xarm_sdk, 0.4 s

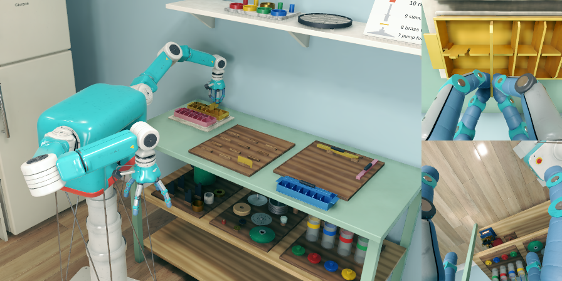R 391 -314 206, 0 0 -100, 0 100 0, 126, tips 0 -73 123, 72 0 123, 0 72 123, -72 0 123. L 206 805 90, -1 0 -100, -88 -47 0, 0, tips 0 7 122, 7 0 122, 0 -7 122, -7 0 122. Base. Camera 989 -1382 1006, -31 84 -44, 93 36 2
right.set_servo_cartesian([390.8, -314.3, 205.9, 180.0, 0.0, -179.9])
right.set_gripper_position(850)
right.move_thumb(0.0, -72.6, 123.2)
right.move_index(72.4, 0.0, 123.3)
right.move_middle(0.0, 72.4, 123.3)
right.move_ring(-72.4, 0.0, 123.3)
left.set_servo_cartesian([206.0, 804.8, 89.6, 179.7, 0.1, -62.2])
left.set_gripper_position(1)
left.move_thumb(0.0, 6.7, 122.1)
left.move_index(7.0, 0.0, 122.2)
left.move_middle(0.0, -6.9, 122.2)
left.move_ring(-7.3, 0.0, 122.1)
base.move(0.0, 0.0, 0.0)

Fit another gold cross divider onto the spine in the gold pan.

right.set_servo_cartesian([390.9, -314.5, 205.8, 179.9, -0.1, -179.9])
right.move_middle(0.0, 72.3, 123.3)
right.move_ring(-72.3, 0.0, 123.3)
left.set_servo_cartesian([207.6, 806.1, 85.9, 179.8, 0.3, -62.3])
left.set_gripper_position(0)
left.move_thumb(0.0, -13.0, 108.5)
left.move_index(-20.3, 0.0, 99.8)
left.move_middle(0.0, 21.6, 98.5)
left.move_ring(20.1, 0.0, 99.7)
base.move(-0.1, 0.0, 0.0)
